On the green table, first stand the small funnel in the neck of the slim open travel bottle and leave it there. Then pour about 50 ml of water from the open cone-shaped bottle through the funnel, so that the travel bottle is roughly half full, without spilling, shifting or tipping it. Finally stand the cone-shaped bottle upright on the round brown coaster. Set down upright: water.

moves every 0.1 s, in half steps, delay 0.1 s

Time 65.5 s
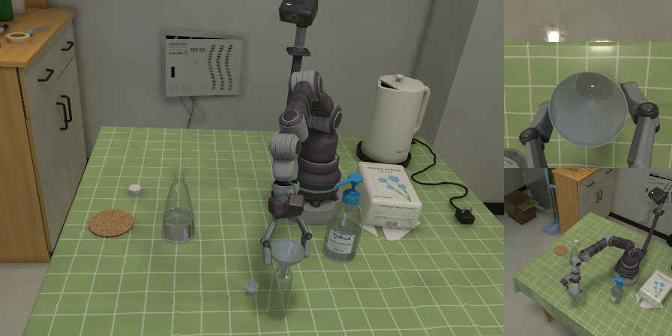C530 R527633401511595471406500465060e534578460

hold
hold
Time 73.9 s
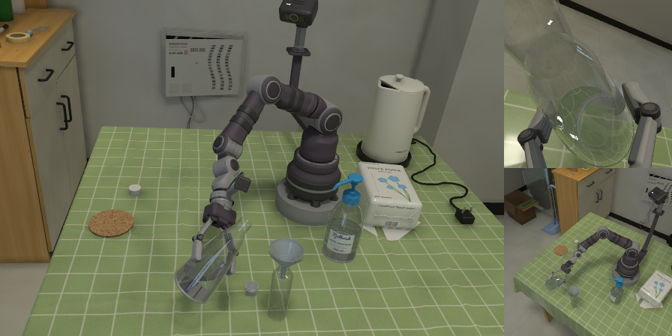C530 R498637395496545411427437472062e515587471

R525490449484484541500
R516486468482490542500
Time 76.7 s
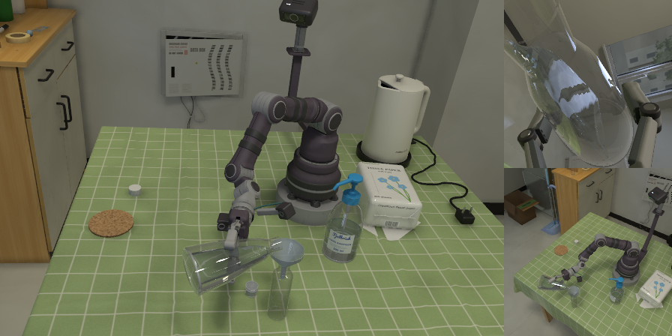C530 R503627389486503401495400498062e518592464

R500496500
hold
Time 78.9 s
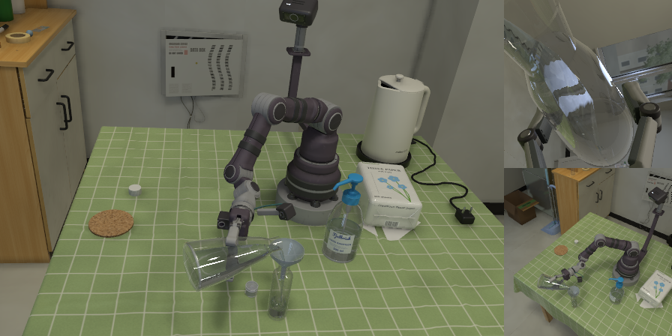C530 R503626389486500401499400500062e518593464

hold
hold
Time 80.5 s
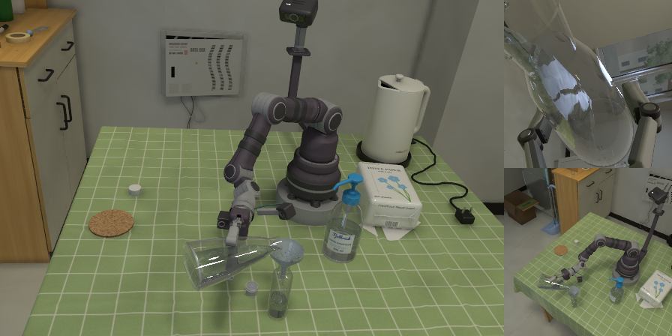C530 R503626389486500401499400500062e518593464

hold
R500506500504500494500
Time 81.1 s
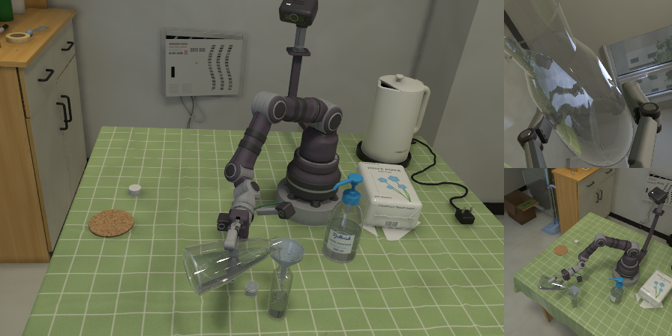C530 R503628389487507401489401494062e518592464

R497516499514502474500
R497512499512502479500
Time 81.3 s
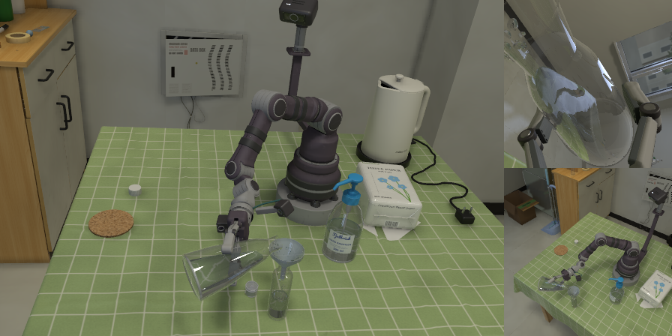C530 R503630388487512402481402490062e518591465

R497508499508500485500
R500504500505500491500
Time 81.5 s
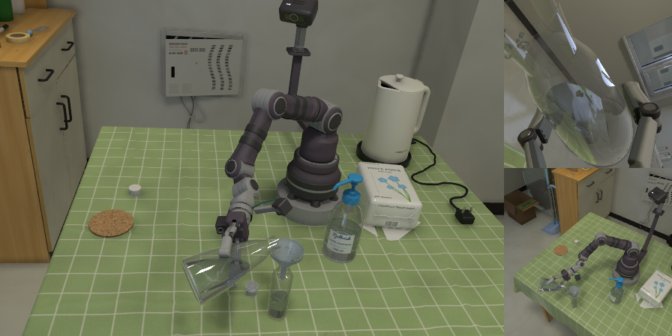C530 R502630388488516402476404488062e518590465

R500502500
hold
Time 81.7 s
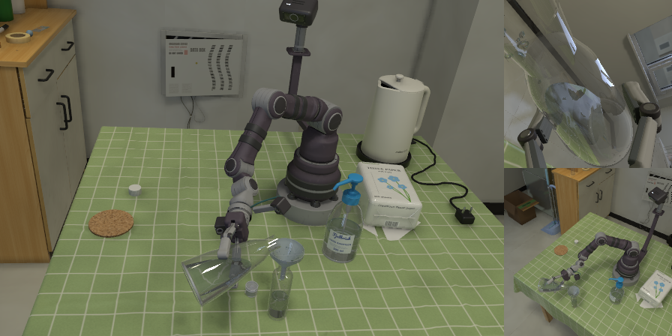C530 R502631388488517402474404487062e518590465

hold
hold
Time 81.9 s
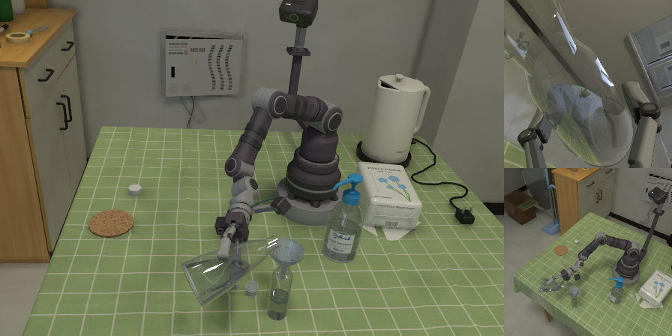C530 R502631388488517402474404487062e518590465

hold
hold
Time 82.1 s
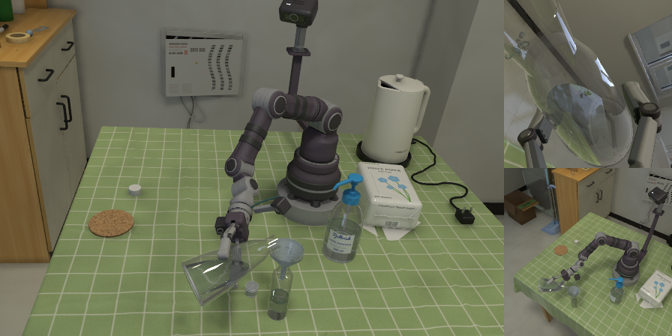C530 R502631388488517402474404487062e518590465

hold
hold
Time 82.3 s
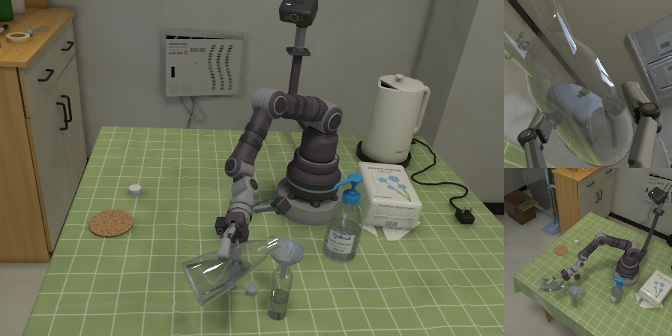C530 R502631388488517402474404487062e518590465

hold
hold
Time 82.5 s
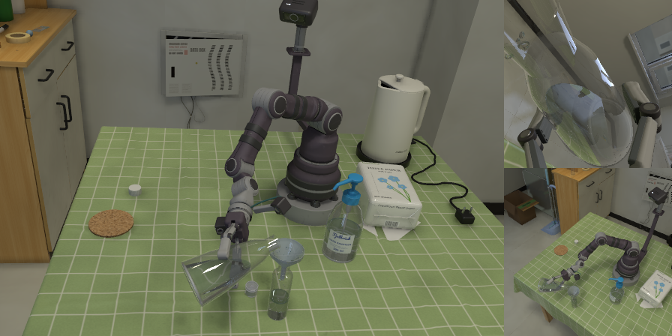C530 R502631388488517402474404487062e518590465

R500496500495500509500
R500490500492500515500
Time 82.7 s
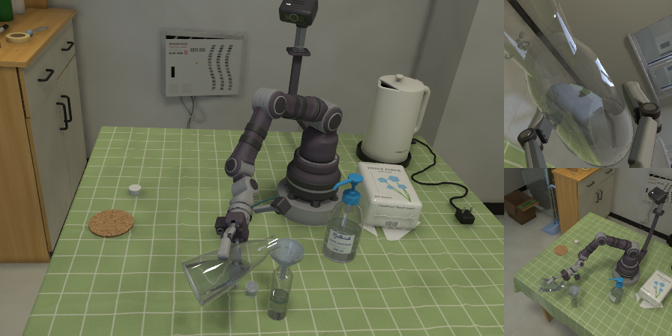C530 R502631388488516402475404487062e518590465

R503486501487500524500e494510501
R503482501486500526500
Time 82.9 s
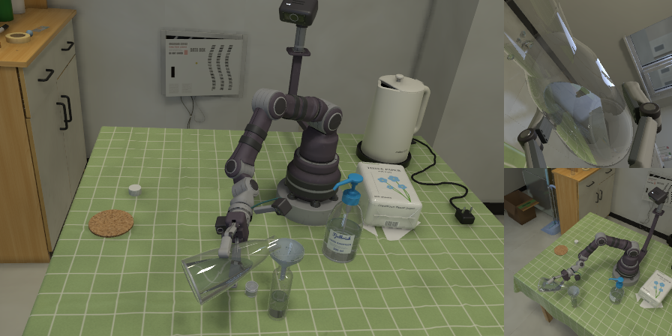C530 R503630388487512402481402490062e518591465

R503480501485500529500
R501480502486500526500
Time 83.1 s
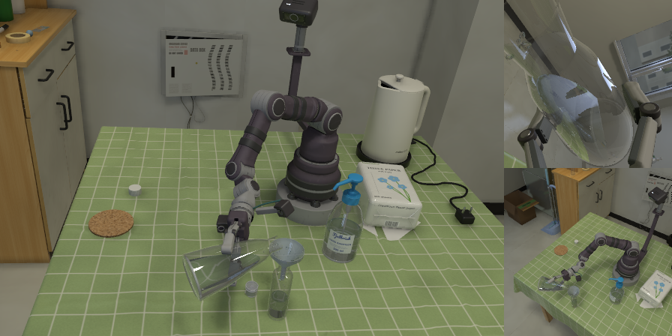C530 R503628388486507401489401494062e517592465

R500482500487500524500
R500486500491500518500
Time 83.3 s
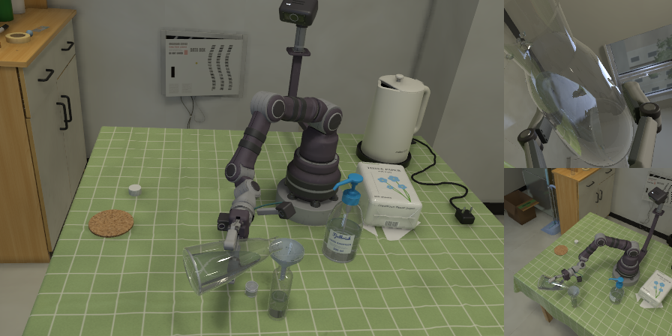C530 R503626389486502401496400498062e517592465

R500490500
hold
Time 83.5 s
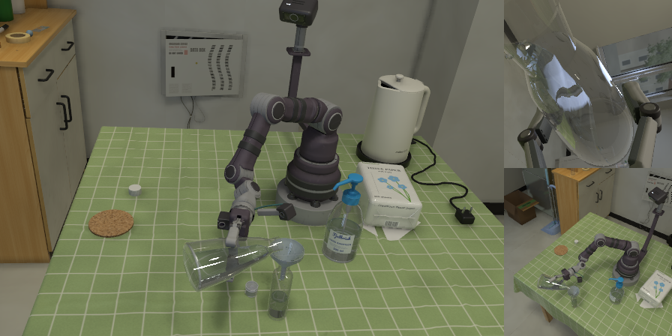C530 R503626389486500401501400500062e517593464

R500498500
hold
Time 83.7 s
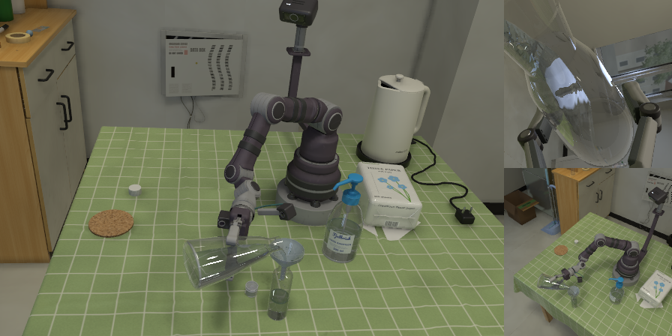C530 R503625389486500401501400500062e517593464

hold
hold
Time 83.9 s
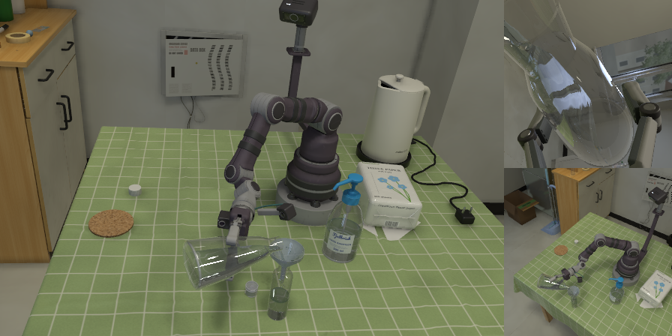C530 R503625389486500401501400500062e517593464

hold
hold
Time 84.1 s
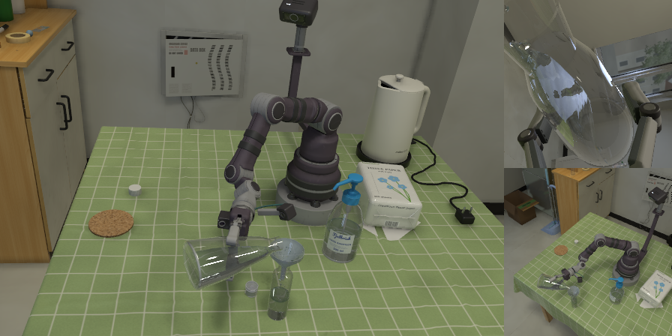C530 R503625389486500401501400500062e517593464

R500506500504500494500
R500512500507500486500
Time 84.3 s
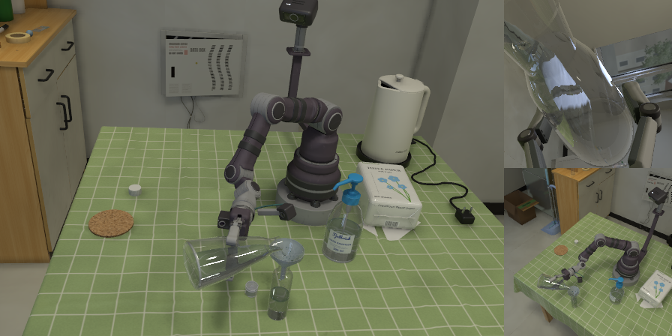C530 R503626389486500401500400500062e517593464

R500518500511500477500
R500520500513500472500
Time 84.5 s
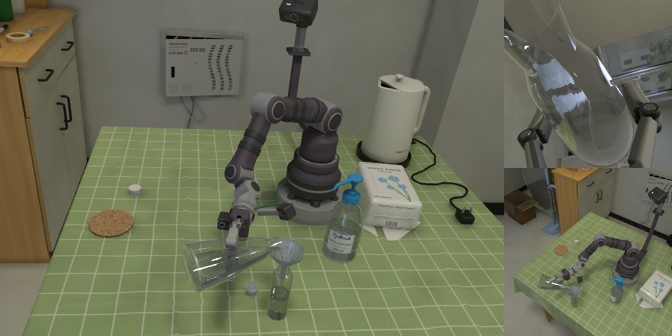C530 R503627389486504401494400497062e517592465

R497520499515500471500
R497516499515500471500
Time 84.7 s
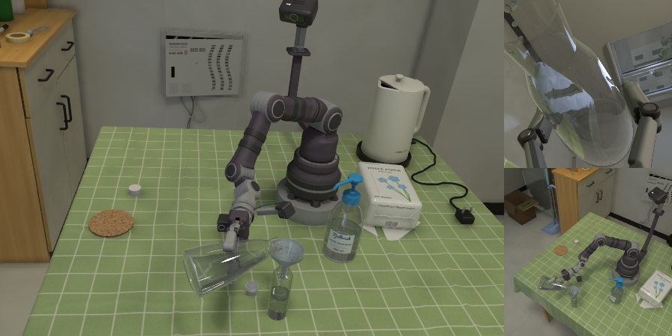C530 R503629388486509401486401493062e517592465

R497512499514500478500
R497508499510500484500
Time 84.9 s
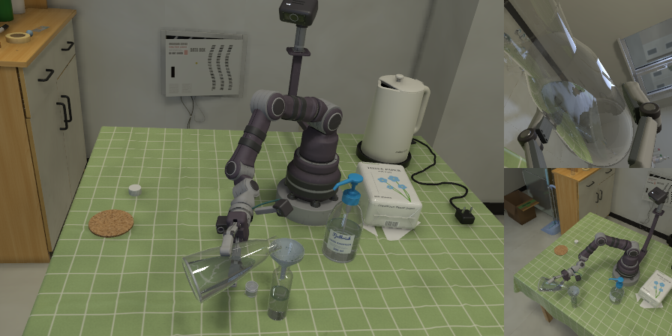C530 R502630388487514402478403489062e517591465

R500506500505500491500
R500502500
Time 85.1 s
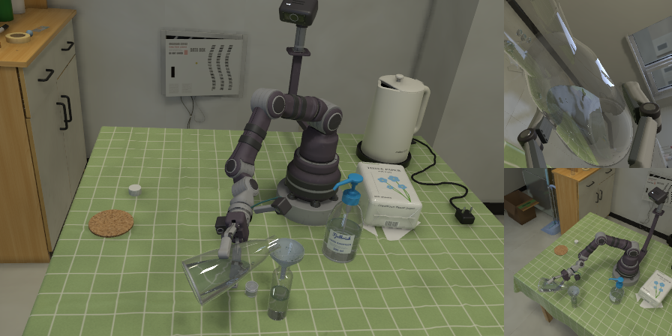C530 R502631388488516402475404487062e517591466

hold
hold
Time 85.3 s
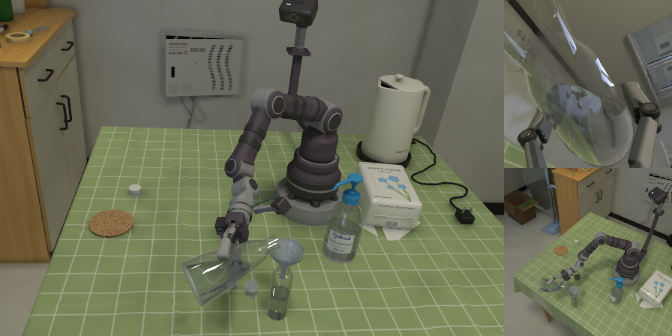C530 R502631388488517402474404487062e517591466

hold
hold
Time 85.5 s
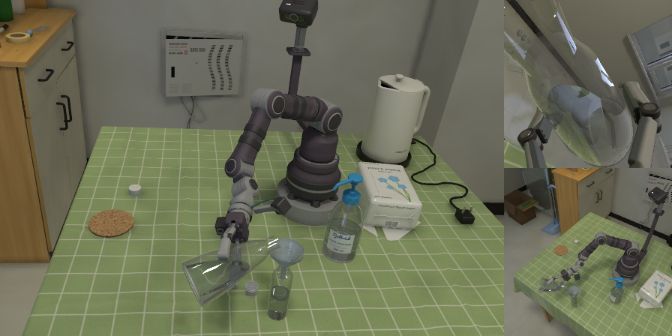C530 R502631388488516402474404487062e517591466

hold
hold
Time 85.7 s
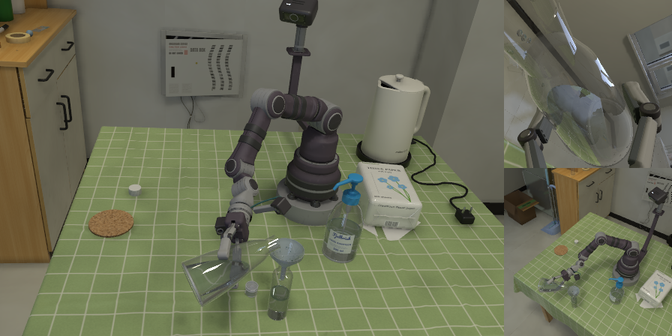C530 R502631388488516402474404487062e517591466

hold
hold
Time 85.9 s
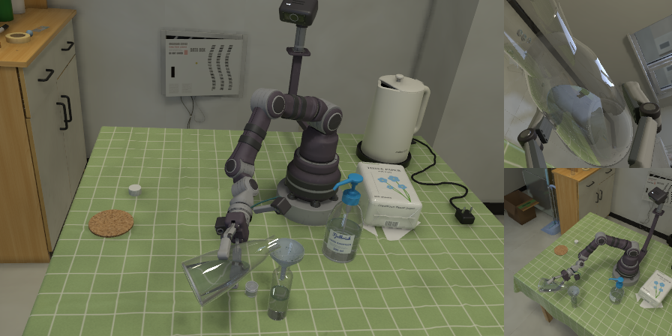C530 R502631388488516402474404487062e517591466

R496502502502502495500
R494506505506506489500
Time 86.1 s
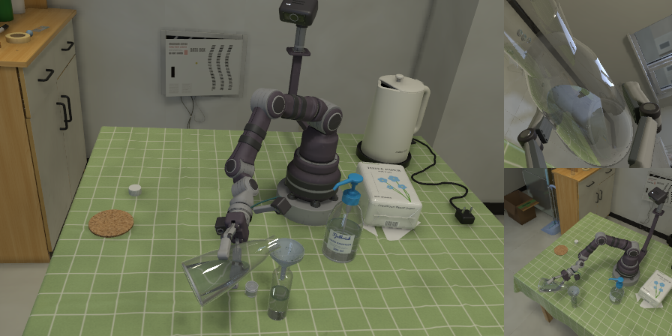C530 R502631388488517402474404487062e517591466

R491510509511512477500
R488514512514516469500
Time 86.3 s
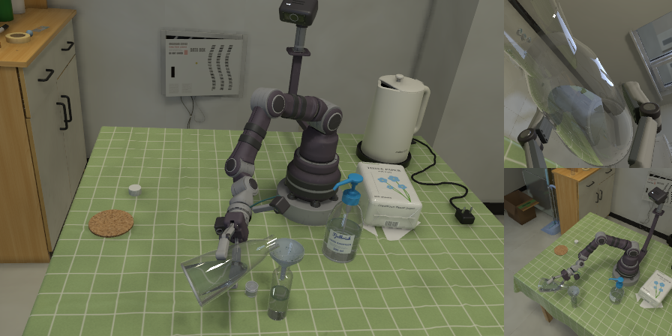C530 R502632389486520403468406485062e517590466

R486516513515518462500
R486516513516518459500
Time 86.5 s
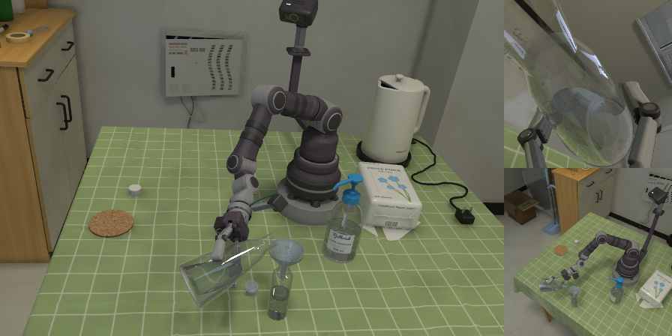C530 R501633390484525405458411483062e517588467

R485516516516518459500
R482516519514518458500
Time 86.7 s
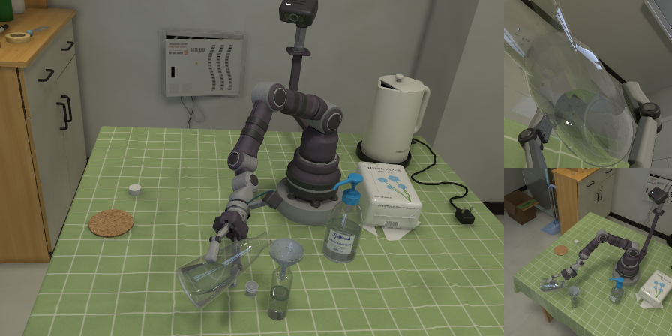C530 R499634391483532407446418482062e517587468

R475514527512520459500
R466512536510524460500
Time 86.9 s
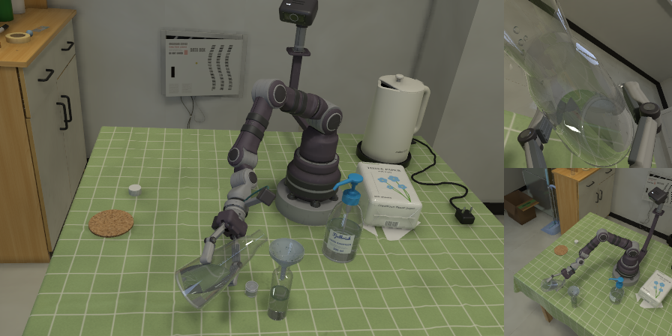C530 R498636393482537409436426483062e517586469

R455508545507526464500
R446508554505530464500
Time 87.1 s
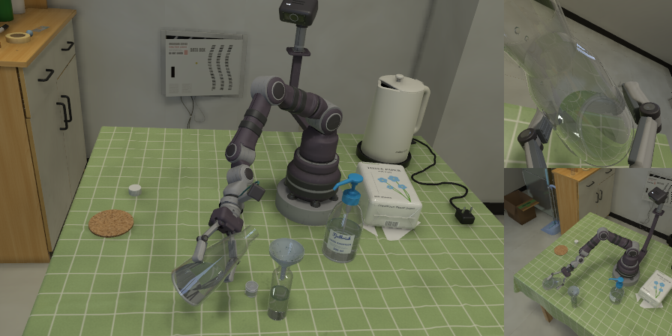C530 R495637397480541411426434486062e516585471

R437506563503534468500
R430504568501536469500
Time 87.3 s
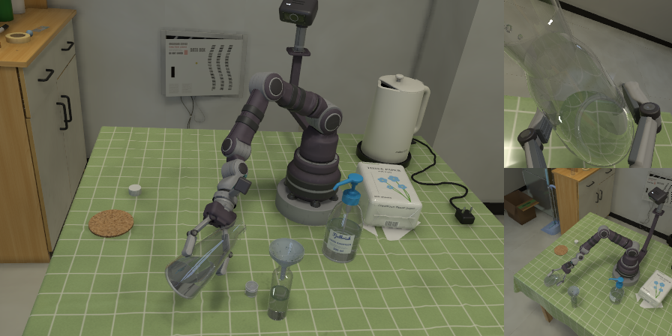C530 R490637402476544414419442493062e515584474

R427504571499538470500
R426502572497538470500
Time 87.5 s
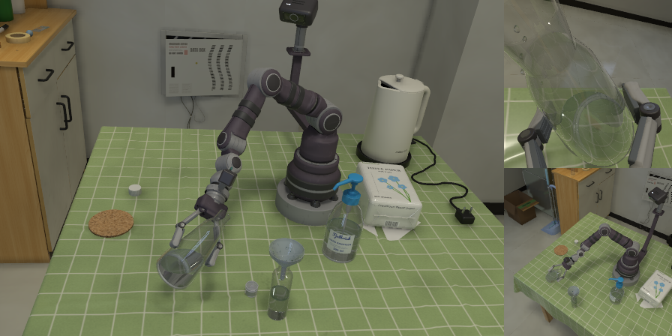C530 R484638408471547416414449502062e514583477

R426504574496540473500
R426504574496540473500
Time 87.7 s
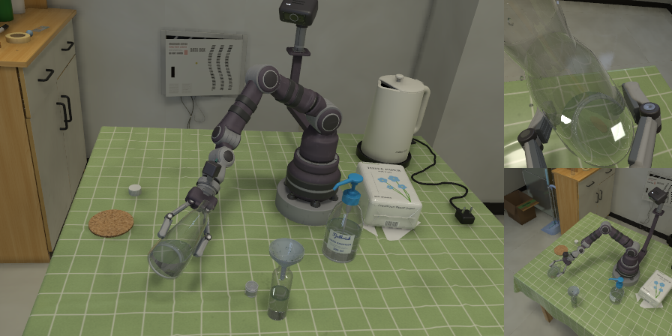C530 R478638414466548419411457512062e513582480

R426504574495540476500
R426502574495540476500
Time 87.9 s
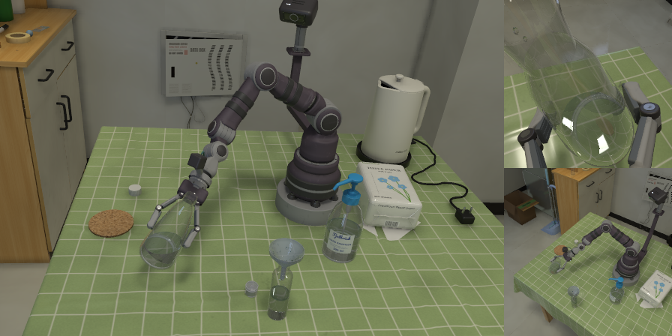C530 R472638421460550423410464523062e513582483

R426502574493542477500
R426502574493542479500
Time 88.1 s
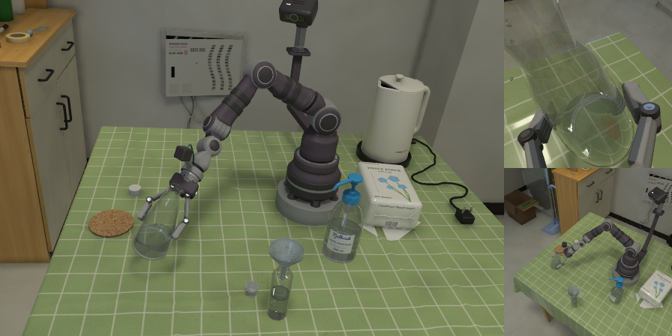C530 R466638427455552427411470534062e512582486

R426502572493544479500
R428502573492544482500
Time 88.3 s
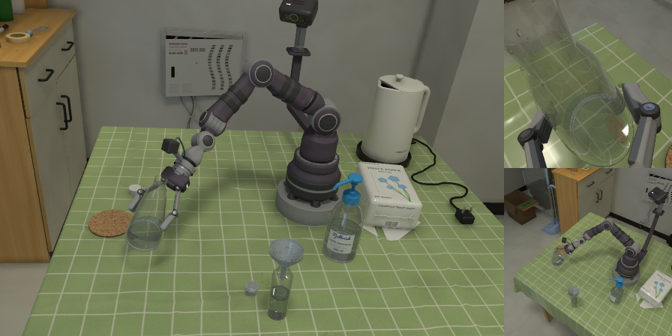C530 R460639433449553432414477546062e511583488

R428502573492544482500
R430502572491544485500
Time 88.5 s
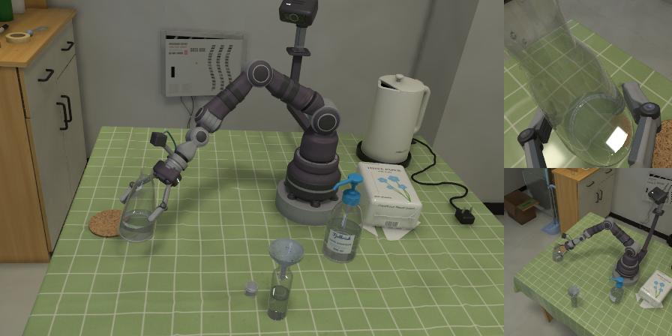C530 R454639439444554437420483557062e511584490

R429502571491546485500
R429502571490546487500
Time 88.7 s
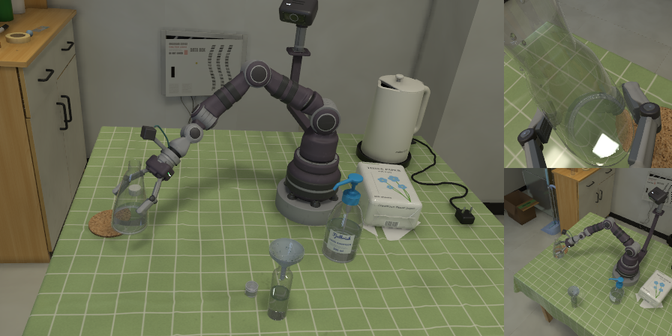C530 R448639446439555443427488567062e510585491

R431504570490546489500
R433508569490546489500
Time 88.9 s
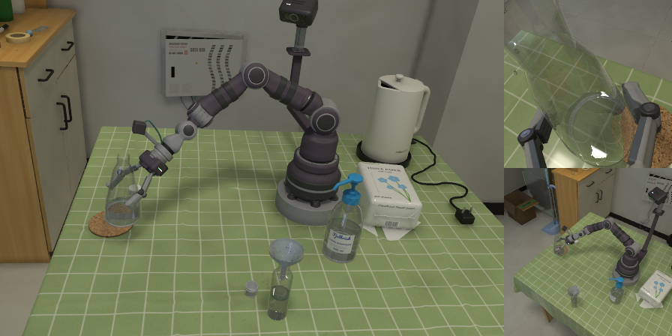C530 R442640451434556450436493577062e509586492

R442520560491540491500
R455532550492532493500
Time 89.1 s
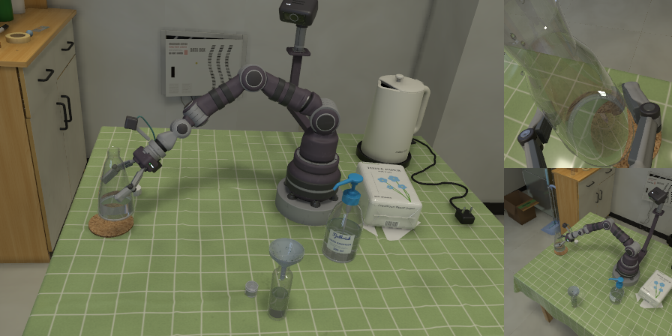C530 R437641457429556457446497584062e508589493

R471538531496522495500
R483534517
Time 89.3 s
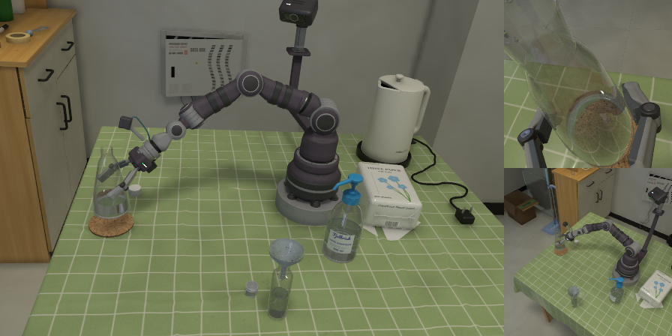C530 R434644461427557461453499588062e507592493

R494522505
hold
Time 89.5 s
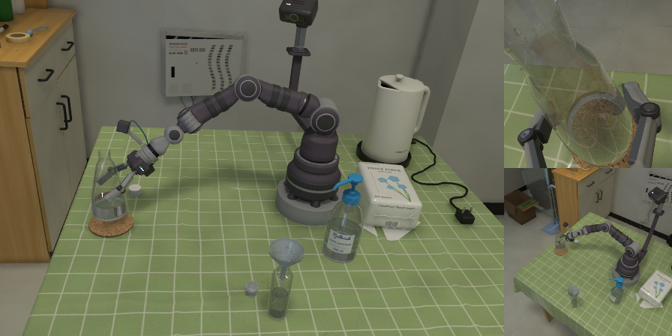C530 R433646461427557463455499589062e506594493

hold
hold
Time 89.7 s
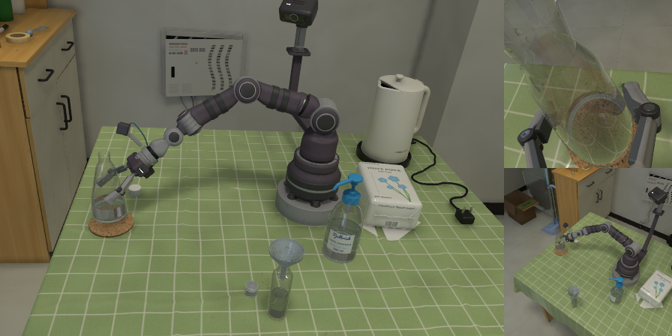C530 R433647461427557463455499589062e506595493

R500506500
R500514500498500501500
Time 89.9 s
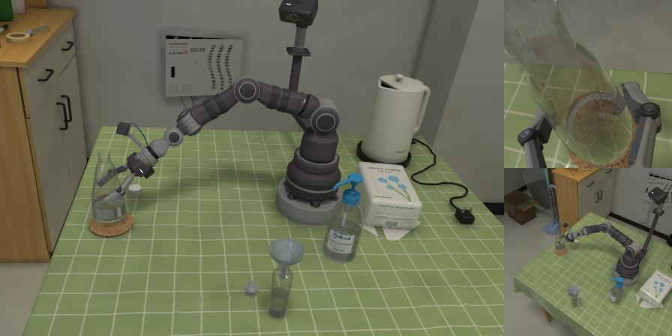C530 R433647461427557463455499589062e506595493

R503522501
R503528501498500501500
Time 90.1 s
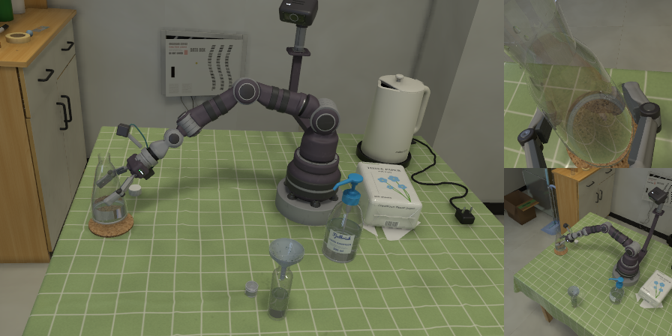C530 R433649461426556463455500589062e506596493

R503524501
R502520499
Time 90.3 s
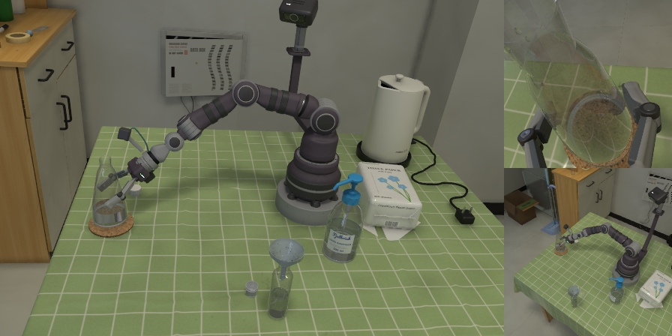C530 R433651461426556462455500589062e505598493

hold
hold
